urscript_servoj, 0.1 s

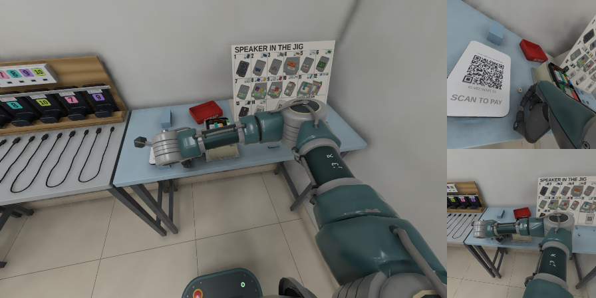R joints 83 17 -98 107 47 -100 116, 507 38 -4, 0 0 -100, 90 -43 0, 4, tips 18 33 106, 18 59 108, 7 46 63, -10 43 56, -22 42 51. Torso joints 580. Base. Camera 129 -15 497, 63 -11 -77, -18 -98 0
servoj([1.4413, 0.3020, -1.7018, 1.8692, 0.8163, -1.7389, 2.0195])
rq_move(244)
set_thumb([0.018, 0.033, 0.106])
set_index([0.018, 0.059, 0.108])
set_middle([0.007, 0.046, 0.063])
set_ring([-0.010, 0.043, 0.056])
set_little([-0.022, 0.042, 0.051])
set_torso([0.580])
set_base([0.000, 0.000, 0.0000])

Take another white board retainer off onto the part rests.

servoj([1.4415, 0.3028, -1.7020, 1.8695, 0.8169, -1.7388, 2.0186])
rq_move(227)
set_thumb([0.018, 0.030, 0.106])
set_index([0.017, 0.065, 0.108])
set_middle([0.007, 0.044, 0.068])
set_ring([-0.010, 0.042, 0.060])
set_little([-0.022, 0.041, 0.054])
set_base([0.000, 0.000, -0.0001])
